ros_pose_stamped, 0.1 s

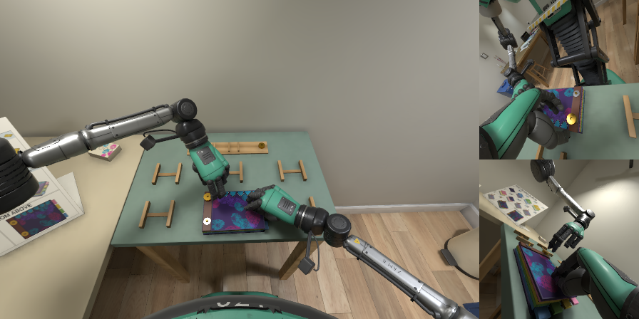R 360 -33 37, 35 55 -75, 38 65 66, 0, tips 14 49 121, 23 53 127, 3 52 126, -13 47 122, -27 49 109. L 400 82 75, 0 1 -100, 78 63 1, 39, tips 15 -19 125, 24 -73 125, 7 -73 125, -10 -40 66, -21 -39 60. Base. Head 0 48. Camera 95 0 566, 64 0 -77, 0 -100 0
right_pose: {position: {x: 0.3597, y: -0.0328, z: 0.0366}, orientation: {x: 0.251, y: 0.902, z: 0.335, w: 0.103}}
right_gripper: {position: 0.0000}
right_thumb: {thumb_x: 0.0141, thumb_y: 0.0493, thumb_z: 0.1212}
right_index: {index_x: 0.0227, index_y: 0.0530, index_z: 0.1265}
right_middle: {middle_x: 0.0034, middle_y: 0.0525, middle_z: 0.1264}
right_ring: {ring_x: -0.0127, ring_y: 0.0469, ring_z: 0.1216}
right_little: {little_x: -0.0274, little_y: 0.0489, little_z: 0.1093}
left_pose: {position: {x: 0.3995, y: 0.0821, z: 0.0747}, orientation: {x: -0.429, y: -0.903, z: -0.003, w: 0.000}}
left_gripper: {position: 0.0389}
left_thumb: {thumb_x: 0.0148, thumb_y: -0.0195, thumb_z: 0.1246}
left_index: {index_x: 0.0239, index_y: -0.0734, index_z: 0.1253}
left_middle: {middle_x: 0.0068, middle_y: -0.0734, middle_z: 0.1255}
left_ring: {ring_x: -0.0099, ring_y: -0.0400, ring_z: 0.0661}
left_little: {little_x: -0.0209, little_y: -0.0394, little_z: 0.0597}
base: {forward: 0.0000, left: 0.0000, turn_left: 0.000}
head: {pan: -0.002, tilt: 0.834}

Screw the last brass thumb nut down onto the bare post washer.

right_pose: {position: {x: 0.3603, y: -0.0340, z: 0.0252}, orientation: {x: 0.254, y: 0.905, z: 0.327, w: 0.097}}
right_thumb: {thumb_x: 0.0159, thumb_y: 0.0481, thumb_z: 0.1224}
right_index: {index_x: 0.0209, index_y: 0.0442, index_z: 0.1235}
right_middle: {middle_x: 0.0041, middle_y: 0.0463, middle_z: 0.1243}
right_little: {little_x: -0.0274, little_y: 0.0488, little_z: 0.1093}
left_pose: {position: {x: 0.4186, y: 0.0687, z: 0.0747}, orientation: {x: -0.351, y: -0.937, z: -0.003, w: 0.001}}
left_gripper: {position: 0.0388}
left_thumb: {thumb_x: 0.0151, thumb_y: -0.0192, thumb_z: 0.1245}
left_index: {index_x: 0.0242, index_y: -0.0743, index_z: 0.1256}
left_middle: {middle_x: 0.0065, middle_y: -0.0731, middle_z: 0.1258}
left_ring: {ring_x: -0.0100, ring_y: -0.0401, ring_z: 0.0656}
left_little: {little_x: -0.0207, little_y: -0.0394, little_z: 0.0599}
base: {forward: 0.0000, left: 0.0001, turn_left: 0.000}
head: {pan: -0.005, tilt: 0.833}
